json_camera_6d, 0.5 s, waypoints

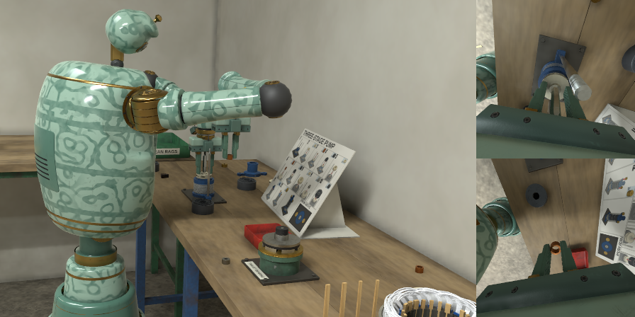R -26 -13 1737, -5 98 21, 93 -2 36, 19. L -121 43 2023, -5 98 21, 94 -3 34, 34. Base. Camera 1412, 5 -98 -20
{"right": {"position": [-0.026, -0.013, 1.737], "rotation": [-0.352, -0.213, 0.911, 0.934, -0.024, 0.356], "gripper": 0.019}, "left": {"position": [-0.121, 0.043, 2.023], "rotation": [-0.340, -0.210, 0.917, 0.939, -0.026, 0.342], "gripper": 0.034}, "base": [0.000, 0.000, 0.000]}

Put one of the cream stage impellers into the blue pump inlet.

{"right": {"position": [-0.027, -0.013, 1.738], "rotation": [-0.352, -0.213, 0.911, 0.934, -0.024, 0.356], "gripper": 0.000}, "left": {"position": [-0.120, -0.007, 2.013], "rotation": [-0.340, -0.211, 0.917, 0.939, -0.022, 0.343], "gripper": 0.034}, "base": [0.000, 0.000, 0.000]}
